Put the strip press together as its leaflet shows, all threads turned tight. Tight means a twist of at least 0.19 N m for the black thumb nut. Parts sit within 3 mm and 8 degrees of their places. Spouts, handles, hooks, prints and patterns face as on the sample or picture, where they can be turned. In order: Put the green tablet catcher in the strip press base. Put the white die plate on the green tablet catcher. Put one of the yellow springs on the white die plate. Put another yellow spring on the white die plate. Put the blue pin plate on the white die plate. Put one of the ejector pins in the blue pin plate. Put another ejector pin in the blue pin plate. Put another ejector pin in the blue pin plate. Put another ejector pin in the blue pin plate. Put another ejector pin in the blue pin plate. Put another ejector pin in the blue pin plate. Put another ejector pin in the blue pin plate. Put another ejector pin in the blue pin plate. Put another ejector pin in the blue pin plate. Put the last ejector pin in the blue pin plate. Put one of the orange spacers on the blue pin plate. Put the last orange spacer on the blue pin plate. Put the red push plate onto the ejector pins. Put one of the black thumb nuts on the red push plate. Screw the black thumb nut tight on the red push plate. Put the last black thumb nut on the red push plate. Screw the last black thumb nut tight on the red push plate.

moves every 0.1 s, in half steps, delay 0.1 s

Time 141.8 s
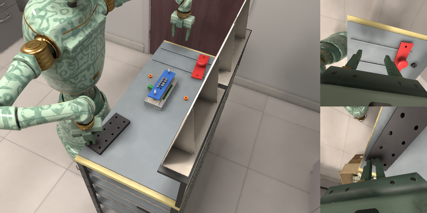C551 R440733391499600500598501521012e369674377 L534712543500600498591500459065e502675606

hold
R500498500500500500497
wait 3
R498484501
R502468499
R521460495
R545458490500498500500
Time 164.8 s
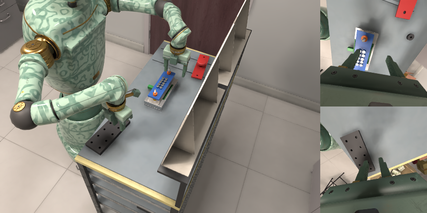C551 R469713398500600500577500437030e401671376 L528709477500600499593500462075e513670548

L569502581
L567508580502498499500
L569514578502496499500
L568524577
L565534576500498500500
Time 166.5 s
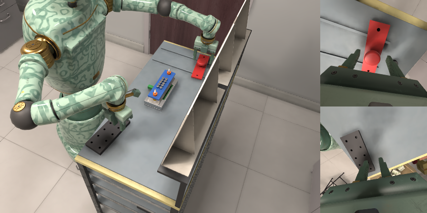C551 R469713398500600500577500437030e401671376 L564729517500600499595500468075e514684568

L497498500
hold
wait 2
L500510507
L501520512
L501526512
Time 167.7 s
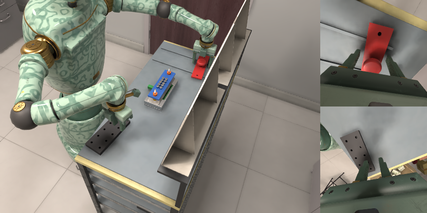C551 R469713398500600500577500437030e401671376 L565738519501600499595499469075e513689570

hold
hold
L500498500500500500474
hold
hold
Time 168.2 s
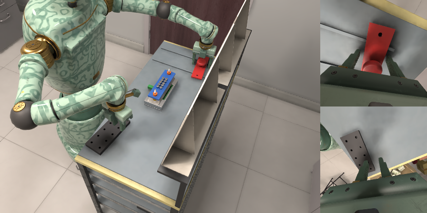C551 R469713398500600500577500437030e401671376 L565739519501600499595499469055e513689570

hold
hold
L498500501500500500493
L498500501500500500504
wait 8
L499490498
L493478493
L478468474500502500500
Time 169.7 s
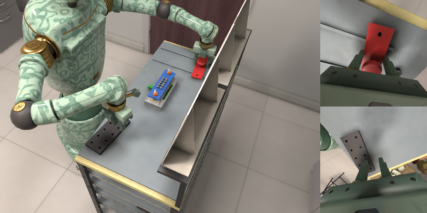C551 R469713398500600500577500437030e401671376 L564737519501600499595499469055e513688570

L463460455500504500500
L451452439
L445446434498504501500
L441446429498504501500
L441446429500504500500
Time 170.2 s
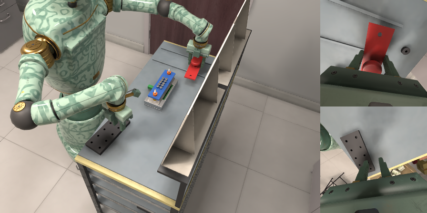C551 R469713398500600500577500437030e401671376 L551725503501600499594499466055e514682565

L440448427500504500500
L440450427498504501500
L437454427498504501500
L437458427500504500500
L437466423500504500500
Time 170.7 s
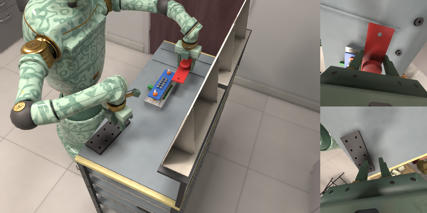C551 R469713398500600500577500437030e401671376 L535712483500600499593499462055e513672551

L438476424498504501500
L443488435498504501500e486496446
L456500450
L470508465500502500500
L482510478
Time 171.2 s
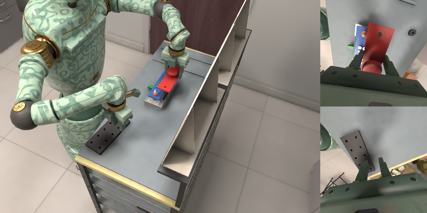C551 R469713398500600500577500437030e401671376 L521711467500600499591500459055e510670537

L491506491
hold
hold
hold
L485498506
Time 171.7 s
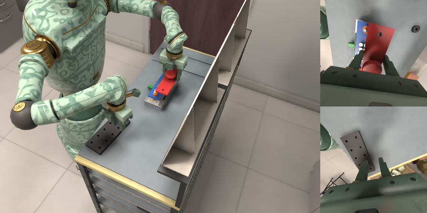C551 R469713398500600500577500437030e401671376 L520712466500600499591500459055e509671537

L472498513
L467498516
L469500515
L475502510
L486502505
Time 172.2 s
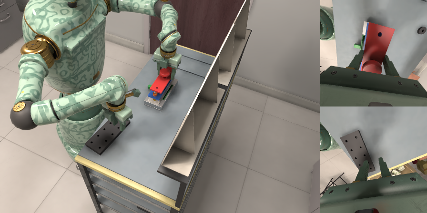C551 R469713398500600500577500437030e401671376 L513712469500600499591500459055e511670541

L494504502
L498506501
L498508501
L498510501
L500514500
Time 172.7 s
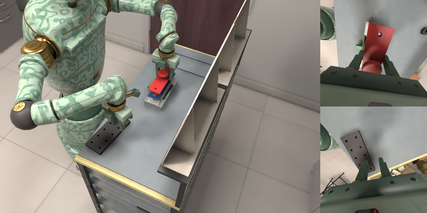C551 R469713398500600500577500437030e401671376 L512714470500600499591500459055e511672541

L500514500
L498508501
L498500501499500498500
L498498501
hold
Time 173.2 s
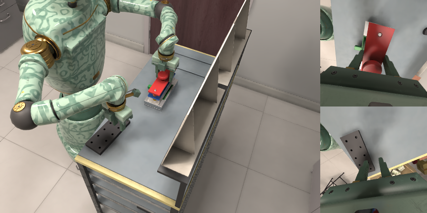C551 R469713398500600500577500437030e401671376 L512717470500600499591499459055e511673541

hold
L498500501
L498502501
L498504501
L500504503
L500506503
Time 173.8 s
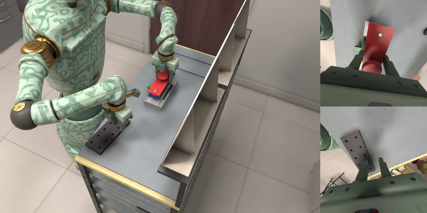C551 R469713398500600500577500437030e401671376 L512718470500600499591499459055e511674542

L498508501
L500508500
L500510500500500500511
L500500500
hold
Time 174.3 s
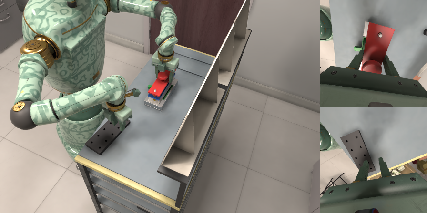C551 R469713398500600500577500437030e401671376 L512719470500600499591499459066e511675542

hold
hold
hold
hold
hold
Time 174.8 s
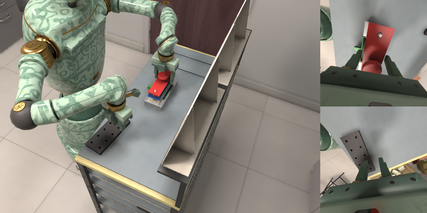C551 R469713398500600500577500437030e401671376 L512718470500600499591499459066e511675542

L498498501500500500484
hold
L499498498
L499502498
L500504500
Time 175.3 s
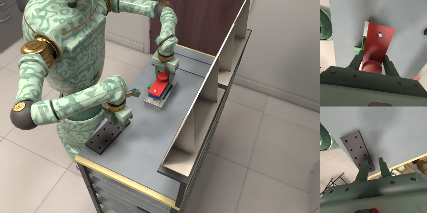C551 R469713398500600500577500437030e401671376 L512718470500600499591499459055e511675542

L498506501500500500493
L498506501500500500511
hold
hold
hold
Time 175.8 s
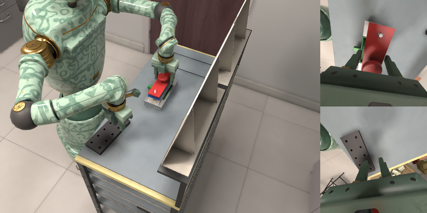C551 R469713398500600500577500437030e401671376 L512720470500600499591499459066e511676542

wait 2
L500484503
L501470509
L511464532
L523468560
L540480579
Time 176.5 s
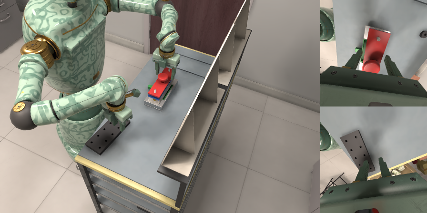C551 R469713398500600500577500437030e401671376 L515713476500600499591499459066e513671548

L549496585500500500479
L547504572499498498500
L542508558496492498500
L540512548492482496500e500526552
L540514542490474493500
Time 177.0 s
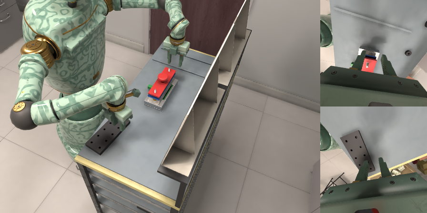C551 R469713398500600500577500437030e401671376 L527714494503600495594496466045e514675567

L544516540486468491500
L545516539483466490500
L547518538484468492500
L550518535483468493500
L552518531481468494500
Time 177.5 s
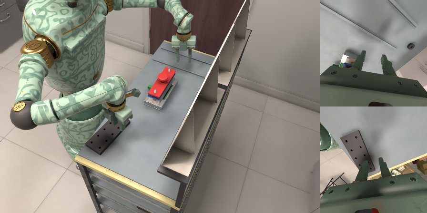C551 R469713398500600500577500437030e401671376 L540719504514598483599486497045e512682581

L553520529481468494500
L555520525481468494500
L557520521479468495500
L558520515478468496500
L560518511478468496500
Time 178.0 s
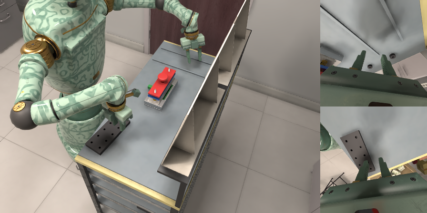C551 R469713398500600500577500437030e401671376 L556724510524592470594485529045e509688589

L560518504476470498500
L561516495476472498500
L561514488474472499500
L557512483476472500500
L551508478478476501500
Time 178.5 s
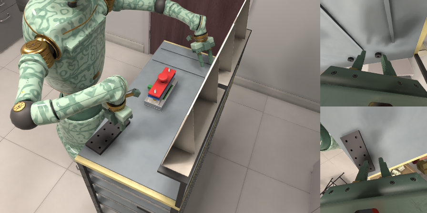C551 R469713398500600500577500437030e401671376 L573728509534584458583494556045e508694587

L540506476483480500500
L526500481487486499500
L515498487490492500500
L506498495494496499500
hold
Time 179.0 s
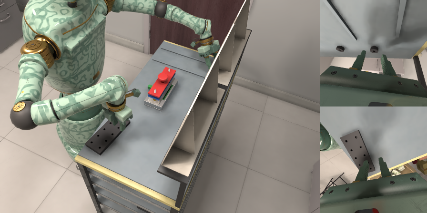C551 R469713398500600500577500437030e401671376 L580729505539579453576502565045e509696582

hold
hold
hold
L499498498
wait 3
L504512495
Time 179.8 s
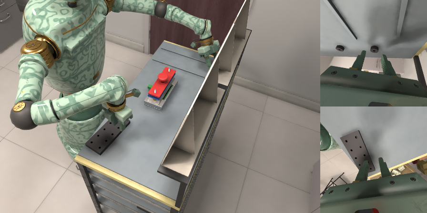C551 R469713398500600500577500437030e401671376 L580729505539579453576501565045e509696582

L509524491
L511528487
L509526489
L507518490
L505510494
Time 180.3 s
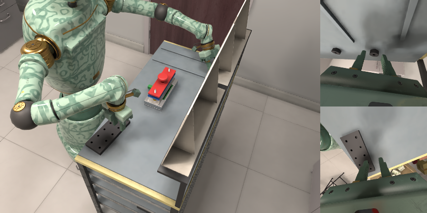C551 R469713398500600500577500437030e401671376 L582736502539579453576501565045e509698578

L502504496500498500500
hold
L500498503500500500500
L500498503500500500475
hold
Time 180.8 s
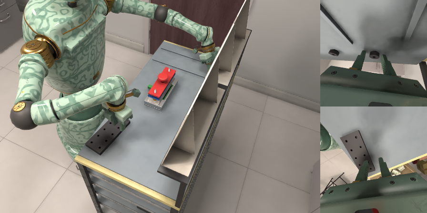C551 R469713398500600500577500437030e401671376 L583737502539579453575502566045e509699577

hold
hold
hold
L500498500500500500493
L500498500500500500504
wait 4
L489490498
L476478495
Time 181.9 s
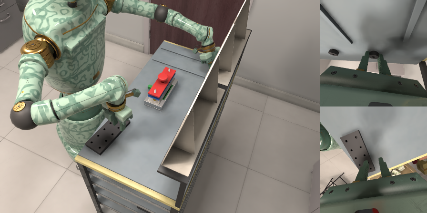C551 R469713398500600500577500437030e401671376 L583736501539579454575502566026e509698577

L453466487
L429456480
L414450476
L408446472
L405446468
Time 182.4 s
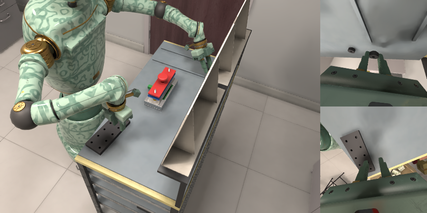C551 R469713398500600500577500437030e401671376 L566726497540579454575501566026e509695584

L405448468
L405450468500502500500
L405450468
L401454466
L401460466
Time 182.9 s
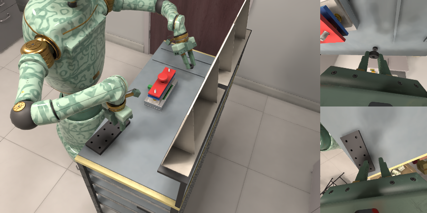C551 R469713398500600500577500437030e401671376 L540712488539579453575501566026e511689582

L412474470
L425484475500500500500
L447494481
L467500489
L484502495
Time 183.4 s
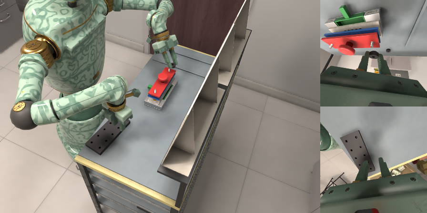C551 R469713398500600500577500437030e401671376 L521708482539579453575501566026e513685575

L494500499
hold
hold
L498500504
L495500506501500502500
L493502507
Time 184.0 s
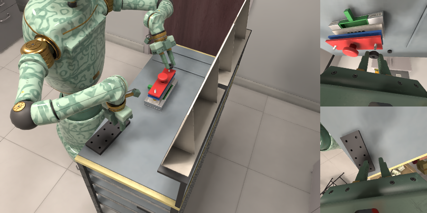C551 R469713398500600500577500437030e401671376 L520708482539579453576502566026e513685575

L495506504
L498508501
L500508500
L498508501
L498508501
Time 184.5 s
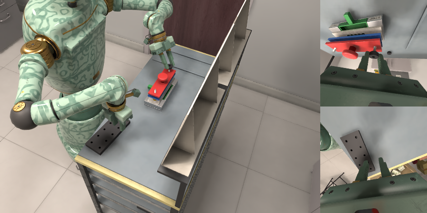C551 R469713398500600500577500437030e401671376 L519710483538580454576502566026e512686576

L498510501
L498510501
L498510501
L498512501
L498512501
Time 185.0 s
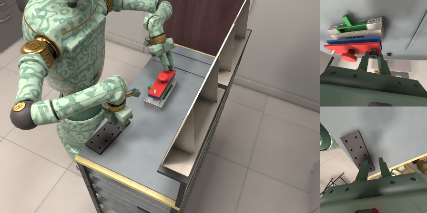C551 R469713398500600500577500437030e401671376 L519713483538580454575502566025e512688576

L498510501
L500500500
hold
hold
hold
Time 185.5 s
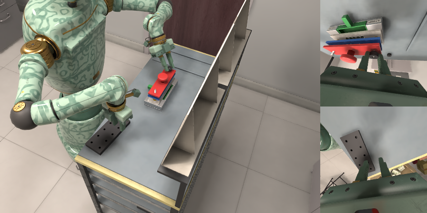C551 R469713398500600500577500437030e401671376 L519713483538580454576502566025e512688576

hold
hold
L500500500500500500516
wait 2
L498498501
L498498501502500503500
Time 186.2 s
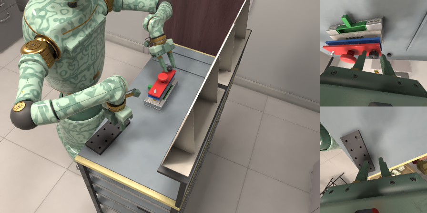C551 R469713398500600500577500437030e401671376 L519714483538580454575502566041e512688576

L498498501507500507500
L497500500514502512500
L497500500521502519500
L498500501526500523500
L497500502528500524500
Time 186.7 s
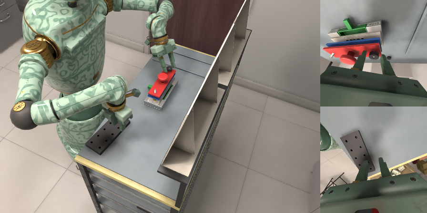C551 R469713398500600500577500437030e401671376 L519714483528589464576502565041e514682570

L498498504528502524500
L498498504530502525500
L497498502529502523500
L497496502524500520500
L497496502519500516500
